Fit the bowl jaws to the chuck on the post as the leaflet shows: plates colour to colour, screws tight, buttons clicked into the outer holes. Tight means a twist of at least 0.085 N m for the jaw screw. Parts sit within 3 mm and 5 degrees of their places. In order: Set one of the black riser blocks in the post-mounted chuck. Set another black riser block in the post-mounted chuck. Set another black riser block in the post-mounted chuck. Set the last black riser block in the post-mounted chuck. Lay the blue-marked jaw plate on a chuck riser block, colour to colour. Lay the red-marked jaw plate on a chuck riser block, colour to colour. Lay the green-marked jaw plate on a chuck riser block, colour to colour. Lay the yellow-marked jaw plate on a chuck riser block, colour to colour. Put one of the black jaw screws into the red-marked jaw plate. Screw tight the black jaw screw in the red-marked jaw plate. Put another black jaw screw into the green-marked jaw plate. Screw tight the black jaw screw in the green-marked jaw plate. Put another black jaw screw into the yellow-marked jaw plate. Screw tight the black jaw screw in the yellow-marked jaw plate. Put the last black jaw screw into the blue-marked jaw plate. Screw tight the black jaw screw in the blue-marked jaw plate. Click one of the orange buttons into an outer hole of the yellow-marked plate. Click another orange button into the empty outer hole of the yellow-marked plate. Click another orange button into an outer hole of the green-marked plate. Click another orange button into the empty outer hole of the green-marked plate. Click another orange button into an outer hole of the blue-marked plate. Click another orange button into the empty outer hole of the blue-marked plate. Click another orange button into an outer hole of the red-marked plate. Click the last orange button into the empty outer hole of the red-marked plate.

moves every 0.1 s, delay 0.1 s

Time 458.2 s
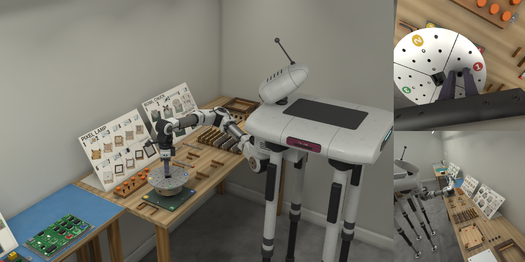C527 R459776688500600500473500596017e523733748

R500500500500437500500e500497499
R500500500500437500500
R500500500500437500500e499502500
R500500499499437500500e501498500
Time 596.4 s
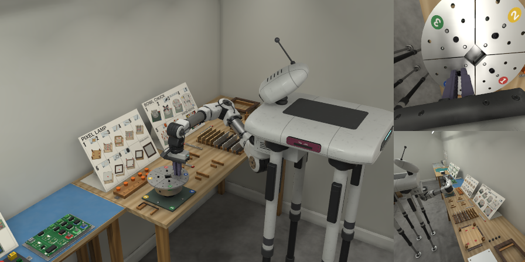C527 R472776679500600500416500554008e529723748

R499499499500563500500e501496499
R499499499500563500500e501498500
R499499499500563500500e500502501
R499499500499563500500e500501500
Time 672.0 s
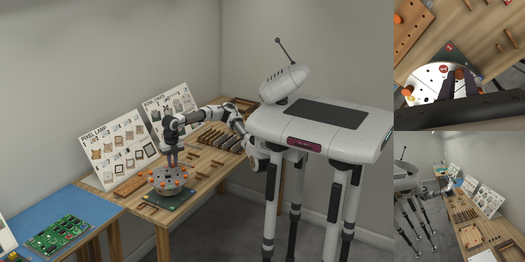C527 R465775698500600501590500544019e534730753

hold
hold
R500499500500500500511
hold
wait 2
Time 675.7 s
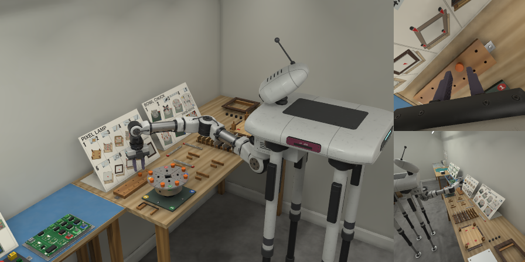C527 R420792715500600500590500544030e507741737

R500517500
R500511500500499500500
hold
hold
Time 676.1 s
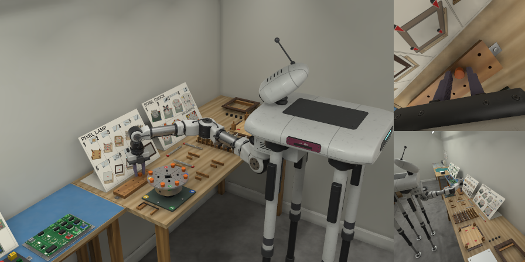C527 R420797715500600500590500544030e507744738

R500500500
R500500500500500500470
hold
hold
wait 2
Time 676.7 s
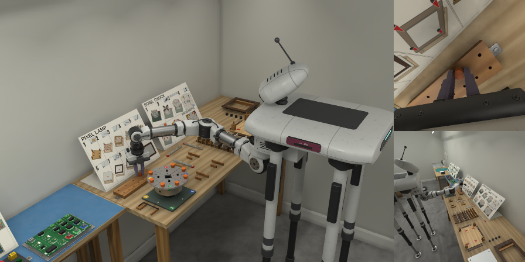C527 R420797715500600500590500544019e507744738

hold
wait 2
R500490500
R500480500
R500467500
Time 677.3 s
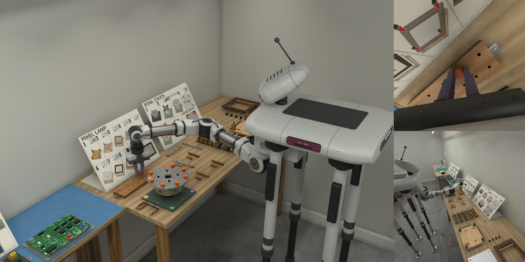C527 R420794715500600500590500544019e507742737

R501459499
R504451497e500480495
R508449494
R514454490
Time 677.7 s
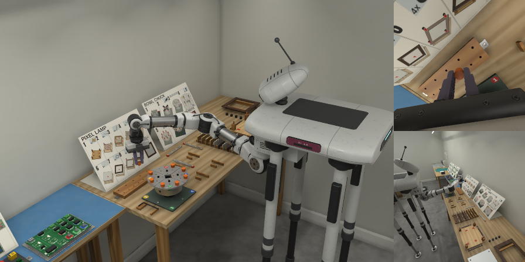C527 R422775714500600500590500545019e507734735

R520461486
R527472480499501500500
R533482476
R537492473
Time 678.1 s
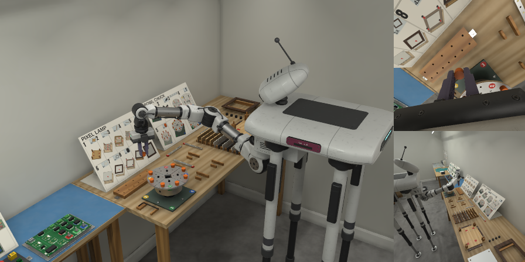C527 R433763706500600500590501544019e514727739

R538497472
R534501475
R527504480
R518510487
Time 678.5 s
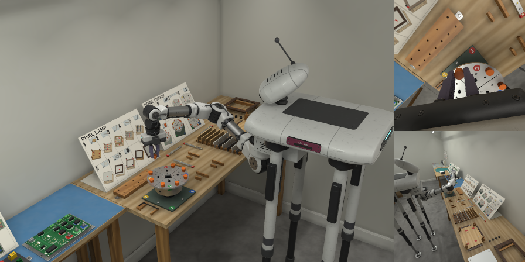C527 R446762697500600500590500544019e519725743

R510515492
R504517496
R501515499
R500509500
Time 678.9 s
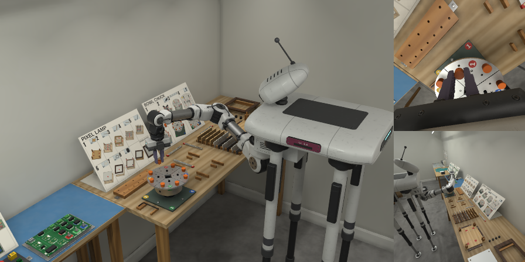C527 R449769694500600500590500544019e521727745

R500504500
hold
hold
R500505500
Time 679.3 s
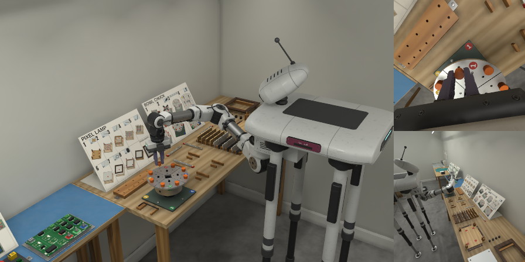C527 R449770694500600499590500544019e521728745

R500510500
R500511500
R500508500
R500508500
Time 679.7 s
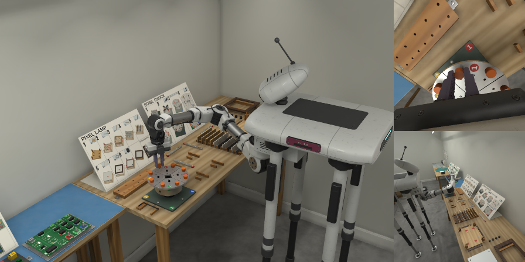C527 R449773694500600499590500544019e521729746

R500511500
R500514500
R500516500
hold
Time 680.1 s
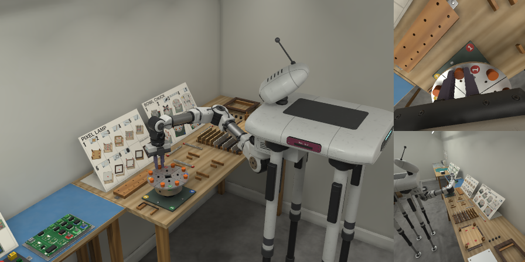C527 R449775694499600500590501544019e521730746

hold
R501506500e499506501
R501501500
R501500499
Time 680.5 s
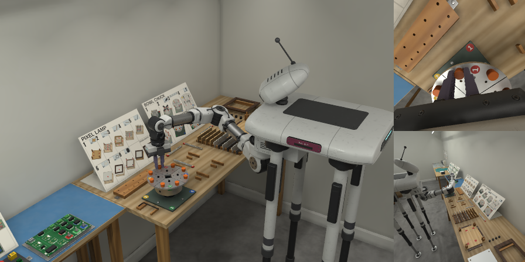C527 R449775694500600500590501544019e521731746

hold
hold
R501500499500499499511
hold
hold
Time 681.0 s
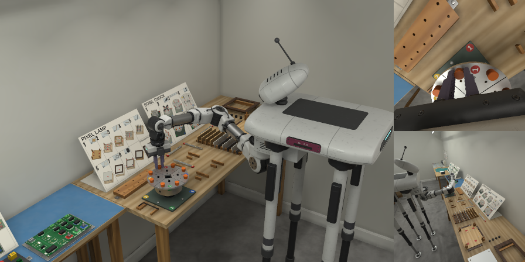C527 R449775694500600500590500544019e521731746

hold
R500500500
hold
R500495500
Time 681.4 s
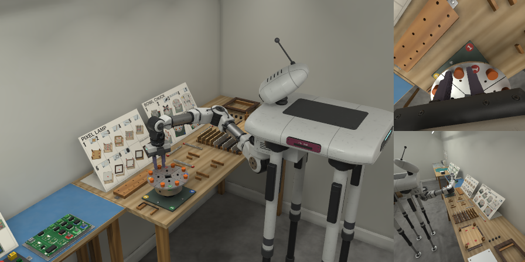C527 R449775694501600500590500544030e521731746

R500486500
R500474499500500500506
R501464498
R505457494499500500538
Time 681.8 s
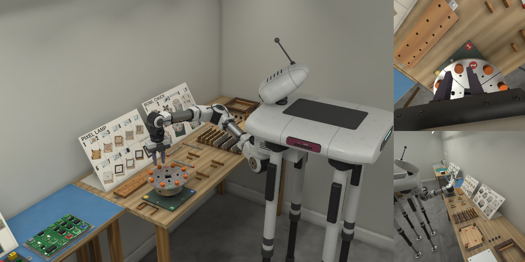C527 R449765694501600500590500544030e521726744

R510454489
R512456486500501500540
R513462485500501500540
R511470487500500500538
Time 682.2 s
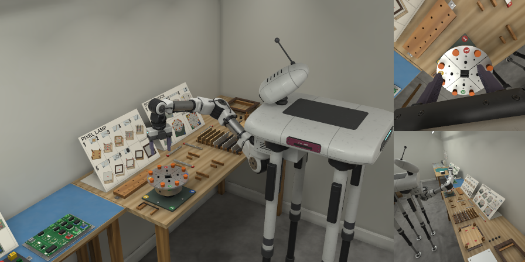C527 R454747689500600499590500544086e522717740

R508479490e500491495
R505488494e499496497
R502495497e499499499
hold
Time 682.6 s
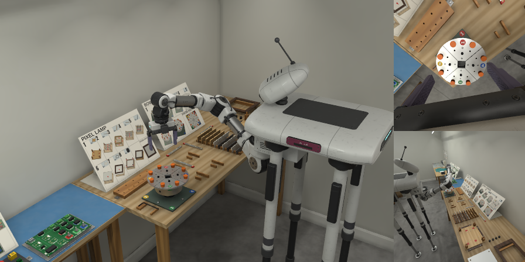C527 R457741686500600499590500544110e522714739

hold
hold
hold
hold
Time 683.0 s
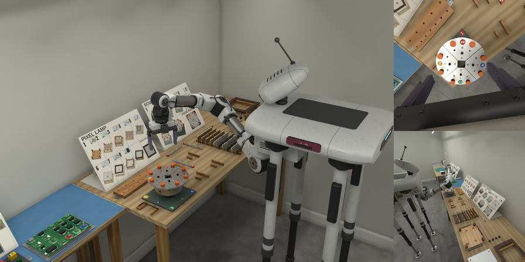C527 R457741686500600499590500544110e522714739

hold
hold
hold
hold
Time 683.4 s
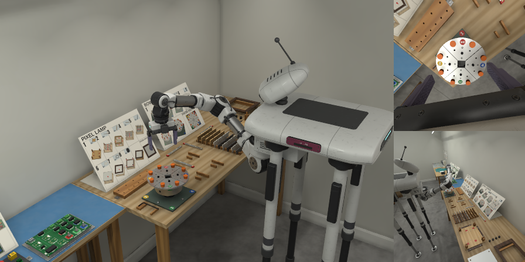C527 R457741686500600499590500544110e522714739

done
